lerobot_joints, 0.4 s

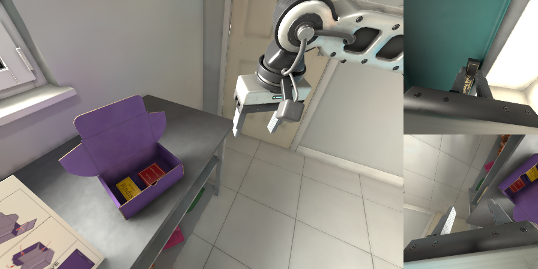R joints 103 50 -84 120 -87 95 -110, 403 -175 327, 21 0 -98, 0 100 0, 70. L joints 82 87 -117 75 -81 68 -48, 275 588 58, -19 -4 -98, -55 -83 14, 22. Torso joints 428. Base. Head -9 40. Camera 124 -13 561, 76 -12 -64, -16 -99 0
{"right_j1.pos": 102.9, "right_j2.pos": 49.9, "right_j3.pos": -84.3, "right_j4.pos": 119.8, "right_j5.pos": -86.5, "right_j6.pos": 95.3, "right_j7.pos": -109.8, "right_grip.pos": 64, "left_j1.pos": 82.1, "left_j2.pos": 86.6, "left_j3.pos": -116.5, "left_j4.pos": 75.3, "left_j5.pos": -81.2, "left_j6.pos": 67.8, "left_j7.pos": -47.8, "left_grip.pos": 20, "t1.pos": 428.4, "forward.pos": 0.0, "left.pos": 0.0, "turn_left.pos": 0.0, "pan.pos": -9.0, "tilt.pos": 39.9}

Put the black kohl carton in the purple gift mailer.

{"right_j1.pos": 102.9, "right_j2.pos": 49.9, "right_j3.pos": -84.3, "right_j4.pos": 119.8, "right_j5.pos": -86.5, "right_j6.pos": 95.3, "right_j7.pos": -109.8, "right_grip.pos": 64, "left_j1.pos": 84.8, "left_j2.pos": 89.3, "left_j3.pos": -113.4, "left_j4.pos": 78.0, "left_j5.pos": -84.1, "left_j6.pos": 73.5, "left_j7.pos": -46.7, "left_grip.pos": 17, "t1.pos": 428.4, "forward.pos": 0.0, "left.pos": 0.0, "turn_left.pos": 0.0, "pan.pos": -9.1, "tilt.pos": 39.9}
